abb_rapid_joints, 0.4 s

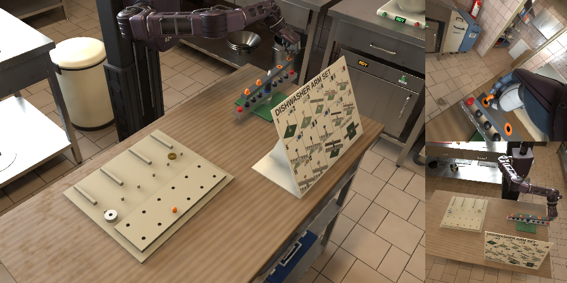R joints 100 -7 -98 72 62 -71 81, 558 187 164, 7 5 -100, 99 12 8, 5, tips 13 30 104, 20 50 105, 5 47 105, -9 36 47, -18 35 43. Torso joints 674. Base. Camera 957 -1120 913, -36 64 -68, 86 51 1
MoveAbsJ [100.1,-7.2,-98.3,72.3,62.0,-71.1,80.9], vmax, fine, tool0;
g_MoveTo 5.4;
Set_thumb [12.7,30.2,104.1];
Set_index [20.4,49.8,105.0];
Set_middle [5.3,46.6,104.5];
Set_ring [-8.6,35.7,47.1];
Set_little [-18.2,35.1,42.5];
Set_torso [674.2];
Set_base [0.0,0.0,0.0];

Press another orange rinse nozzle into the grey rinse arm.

MoveAbsJ [99.5,-8.7,-99.2,71.3,61.6,-72.0,80.5], vmax, fine, tool0;
g_MoveTo 0.0;
Set_thumb [14.8,42.8,99.8];
Set_index [18.2,40.0,101.2];
Set_middle [5.2,43.5,103.2];
Set_ring [-8.9,35.1,47.0];
Set_little [-17.8,35.1,42.4];
Set_base [-0.1,-0.2,0.0];
